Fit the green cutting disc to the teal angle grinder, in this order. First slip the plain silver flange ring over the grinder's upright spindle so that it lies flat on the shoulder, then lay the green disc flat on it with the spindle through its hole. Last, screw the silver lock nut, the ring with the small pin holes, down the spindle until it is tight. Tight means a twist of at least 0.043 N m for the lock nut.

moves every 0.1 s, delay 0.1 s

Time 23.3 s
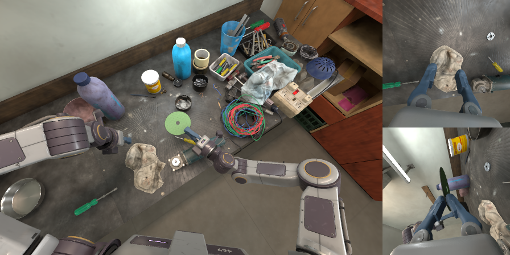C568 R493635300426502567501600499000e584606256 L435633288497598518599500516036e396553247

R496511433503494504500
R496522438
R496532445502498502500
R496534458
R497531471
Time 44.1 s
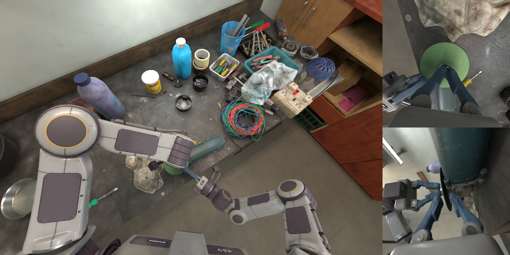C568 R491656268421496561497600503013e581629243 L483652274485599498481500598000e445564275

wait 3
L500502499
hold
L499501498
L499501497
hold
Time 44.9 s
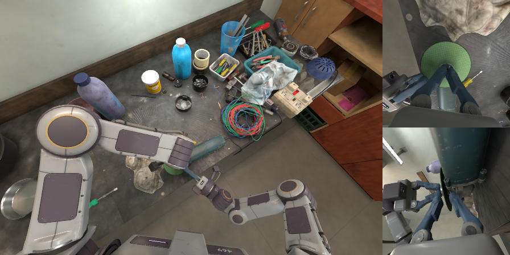C568 R491656268421496561497600503013e581629243 L483652274486599498481500598000e446564275

L498501496
L498502497
L497501498
hold
hold
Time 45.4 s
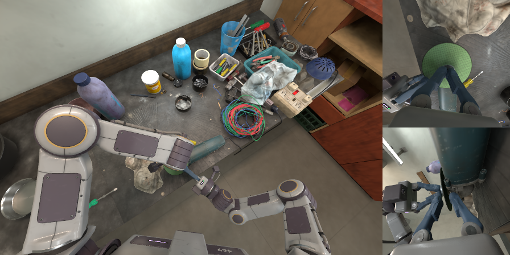C568 R491656268421496561497600503013e581629243 L483652273486599498482500598000e445564275

L497502499
L496502500
L497501501
L496501502
hold
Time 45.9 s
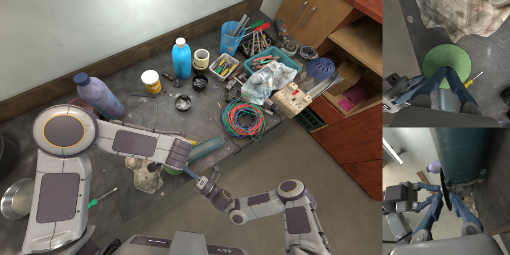C568 R492656267421496561497600503013e581629243 L482652273486599498482500598000e444564275

L498501503
hold
L500501502
L501501502
L502501501
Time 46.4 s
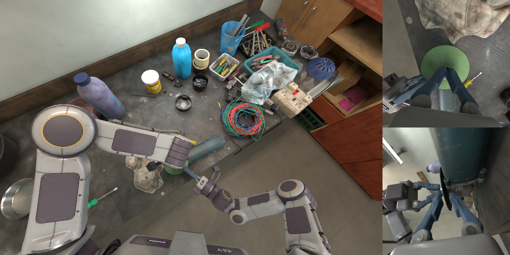C568 R491656267421496561497600503013e581629243 L481652274486599497481500598000e444564275

L503501501
L503501500500501500500
L503501500500502500500
L503501499500501500500
L502501499500498500500
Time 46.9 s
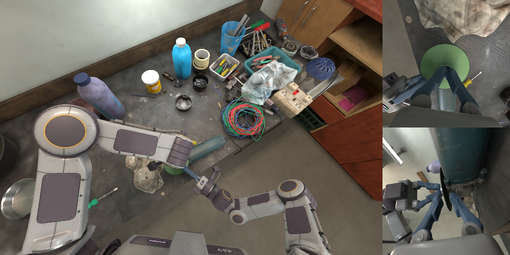C568 R491656268421496561497600503013e581629243 L482652274485599497482500598000e445564275

L502501498500496500500
hold
L500501499500501500500
L500501499500503500500
hold
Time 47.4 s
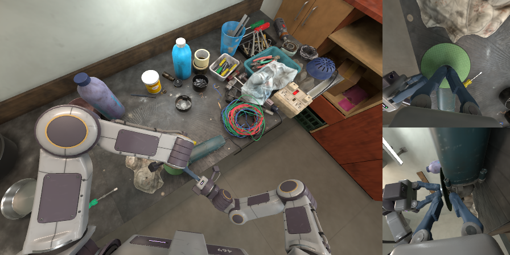C568 R491656268421496561497600503013e581629243 L483652274485599497480500598000e446564275

L499502499500502500500
hold
L498501498500498500500
L498501499500496500500
L498501499500497500500
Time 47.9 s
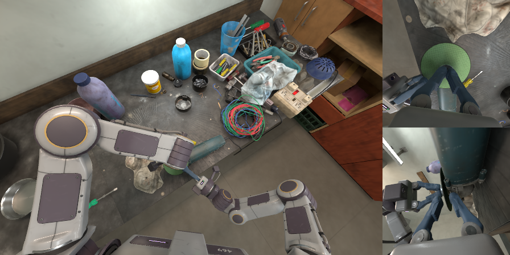C568 R491656268421496561497600503013e581629243 L482652273485599498482500598000e445564274

L498501500500501500500
L499501500500503500500
L499501501
L499502501500500500500
L500501501500497500500
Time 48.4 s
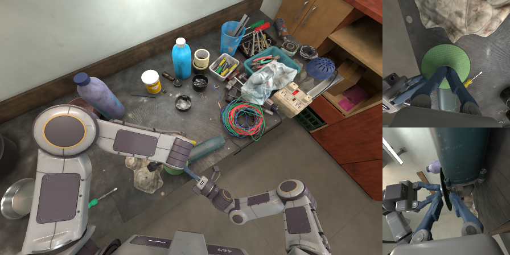C568 R491656267421496561497600503013e581629243 L482652273486599498482500598000e445564275

L500501502
L500501502500500500500
L501501501500503500500
hold
L502501500500500500500
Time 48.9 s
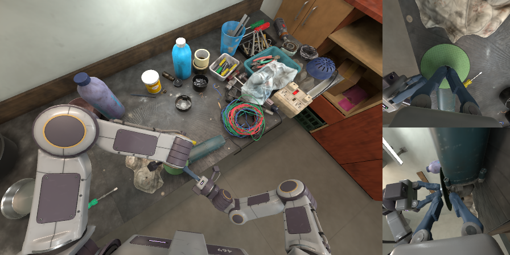C568 R491656267421496561497600503013e581629243 L482652274486599497481500598000e445564275

L502501500500497500500
L502501499
L501501498500499500500
L501501497500502500500
L500501497500504500500
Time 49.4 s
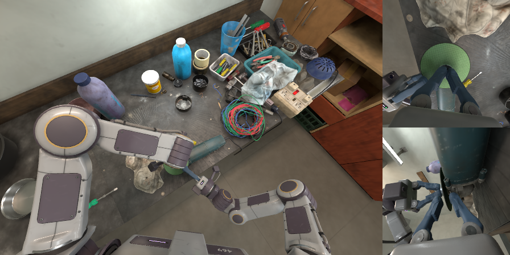C568 R491656268421496561497600503013e581629243 L482652274485599497480500598000e445564275

L500501498
hold
hold
hold
L499502500500499500500
L498501500500497500500
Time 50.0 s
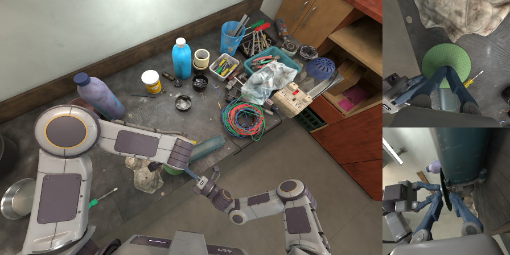C568 R491656268421496561497600503013e581629243 L482652273485599498483500599000e446563274

L497501500500496500500
hold
L497502502500500500500
L498501502500503500500
L499501503
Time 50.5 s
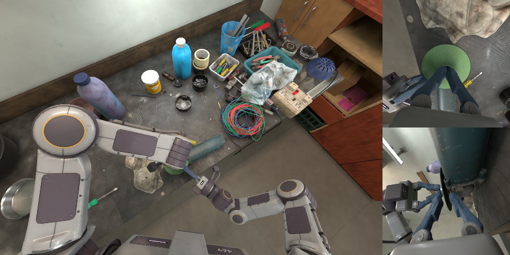C568 R491656267421496561497600503013e581629243 L482652273486599497481500598000e445564275

L500501502500500500500
L500501502500497501500
L501501502
L502501502500500500500
L503501501500503500500
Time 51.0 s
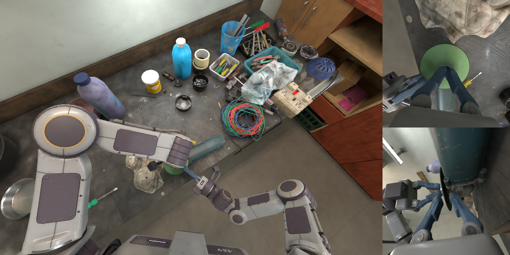C568 R491656267421496561497600503013e581629243 L482652274485599497480500598000e445564275

L503501499
L502501498500500500500
L502501497500497500500
L502501497
L501501497500499500500
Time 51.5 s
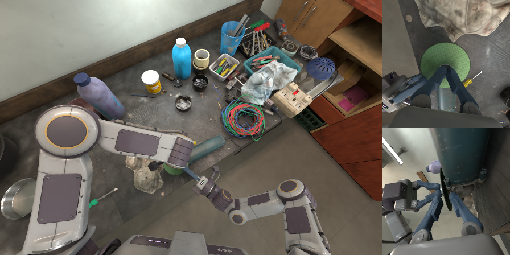C568 R491656268421496561497600503013e581629243 L483652274485599497480500598000e446564274

L500501497500502500500
L499501497500503500500
L498501497500502500500
L498501498500499500500
L497502499500497500500
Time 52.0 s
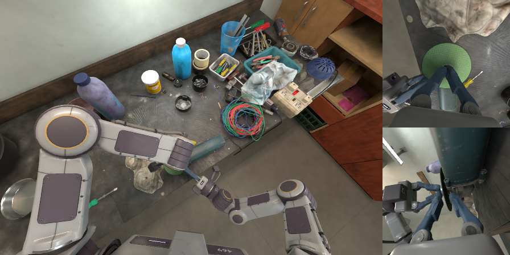C568 R491656268421496561497600503013e581629243 L483652273485599498482500598000e446563274

hold
L497501500500500500500
L497501501500503500500
L496501501
L496501502499501500500
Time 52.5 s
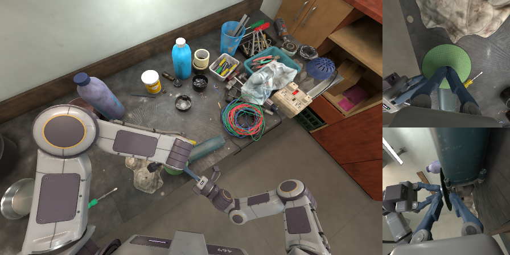C568 R491656267421496561497600503013e581629243 L482652273486599498482500598000e445563274

L497501502499497500500
hold
L499501501500497501500
hold
hold
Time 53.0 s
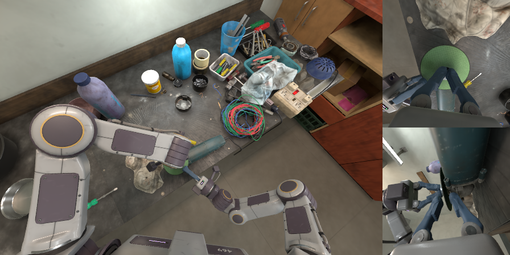C568 R491656267421496561497600503013e581629243 L481652273486599497480500598000e444563275

L500501501
L501501501500501500500
hold
hold
hold
L501498500
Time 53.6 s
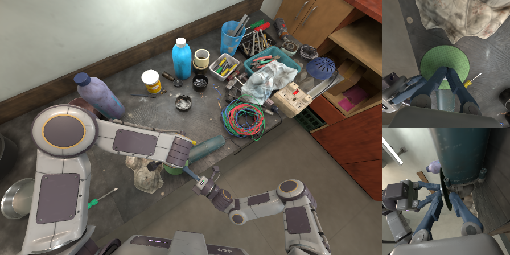C568 R491656267421496561497600503013e581629243 L482652274485599497480500598000e445563274

L501497501500501500530
hold
hold
L500499500
hold
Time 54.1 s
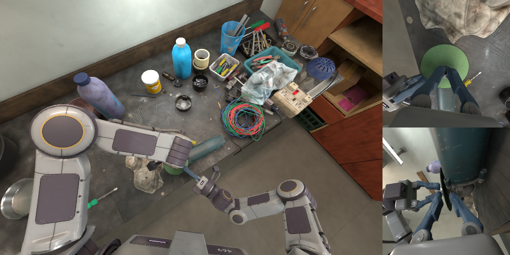C568 R491656267421496561497600503013e581629243 L482652274485599497481500598014e445563274

hold
hold
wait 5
L500500501
L499500502
L497501504
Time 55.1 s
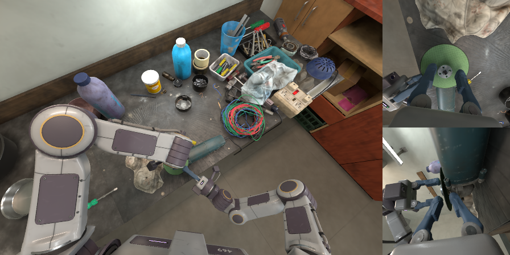C568 R491656267421496561497600503013e581629243 L482652274485599497481500598036e445563274

L493502505
L491502505
L490502504
L489502506
L488502510501500500500
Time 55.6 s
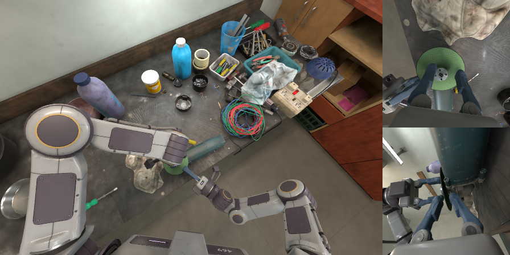C568 R491656267421496561497600503013e581629243 L479652275485599496481501598036e443563274

L489502515
L493502518
L498501519
L504501518
L510501515
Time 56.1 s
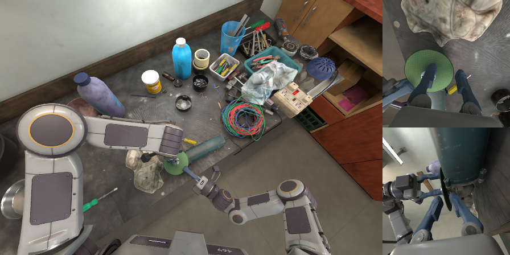C568 R491656267421496561497600503013e581629243 L476652281485599497481501598036e440563274

L514501512
L517501507
L518501502
L517500496
L515500491
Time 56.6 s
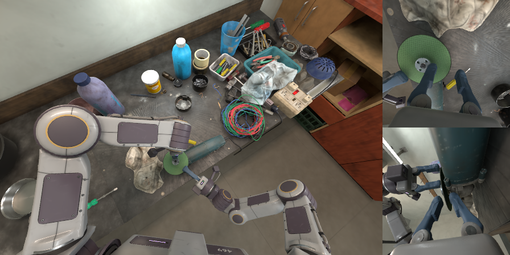C568 R491656268421496561497600503013e581629243 L481652285485599497481500598036e445564275

L511501486
L507501483
L501501482
L496502482
L490502484
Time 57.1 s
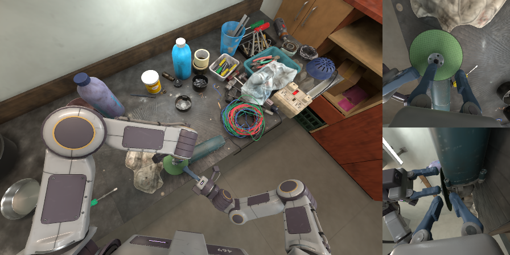C568 R491656268421496561497600503013e581629243 L485652279486599497481500598036e448564274

L486502487
L482502492
L481502498
L481502504
L483502510
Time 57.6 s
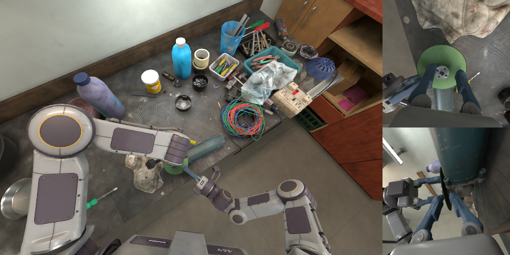C568 R491656267421496561497600502013e581629243 L480652275486599497481501598037e444563274

L487502516
L492502519
L498502519
L504502518
L509502515
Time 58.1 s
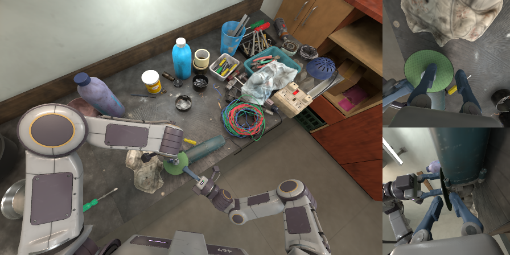C568 R491656268421496561497600503013e581629243 L476652281485599497481501598036e440563274

L514501512
L517501507
L518500502
L517500496
L515500492
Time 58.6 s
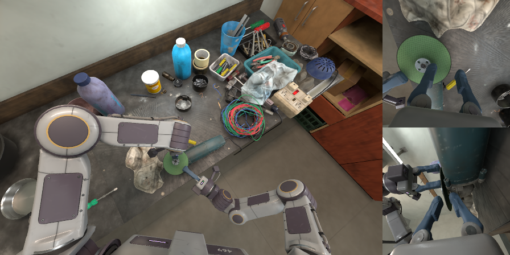C568 R491656268421496561497600503013e581629243 L481653284485599497481500598036e445564275

L512501487
L507501484
L501502481e498502501
L496502482e494503502
L490502484
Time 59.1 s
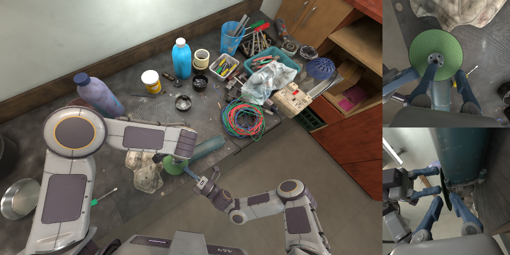C568 R491656267421496561497600503013e581629243 L485653279486599497481500598036e448564274

L487502487
L488502492
hold
hold
hold
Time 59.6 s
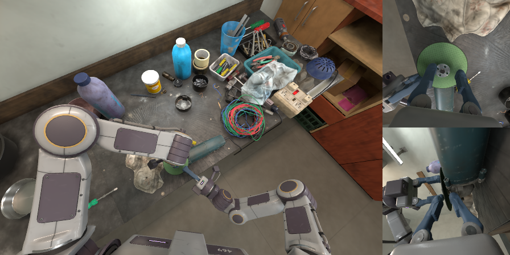C568 R491656267421496561497600503013e581629243 L482653275486599497481500598036e445564275

hold
L493501501
L487501502
L483501506
L483501510
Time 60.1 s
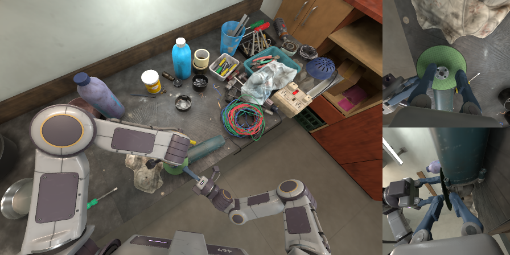C568 R491656267421496561497600502013e581629243 L479653275486599497481500598037e442564275

L487502515
L493502518
L499502519
L504501519
L510501516
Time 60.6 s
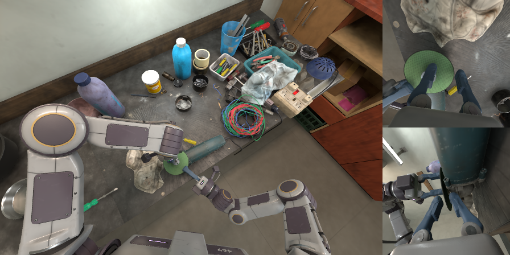C568 R491656268421496561497600503013e581629243 L476653281485599497481501598036e440564275

L514501512
L516501507
L517501502
L517501496
L515500491
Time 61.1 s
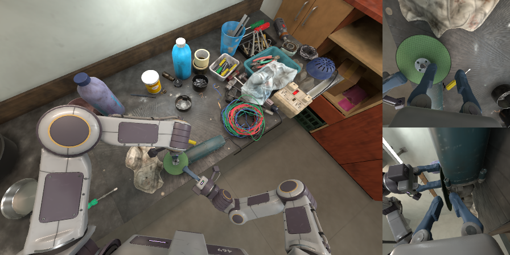C568 R491656268421496561497600503013e581629243 L481653285485599497481500598036e445565275

L512500486
L507501482
L501502481
L495502482
L490502484
